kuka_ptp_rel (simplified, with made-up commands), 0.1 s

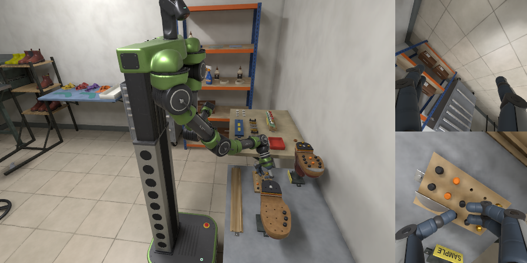R joints -44 31 47 -40 -86 -77, 521 110 808, 0 -1 -100, -61 80 0, 17, tips 0 -17 130, 12 16 130, -12 17 130. L joints 79 -14 117 -28 -108 -33, 83 565 884, -2 48 -88, -70 -63 -33, 126, tips 0 75 145, 12 -74 147, -12 -74 147. Torso joints 698. Base. Camera 306 -954 1703, -16 86 -48, 99 16 -3

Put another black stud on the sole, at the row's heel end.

R: PTP_REL {A1 -0.04, A2 0.30, A3 -1.21, A4 -0.07, A5 0.67, A6 0.62}
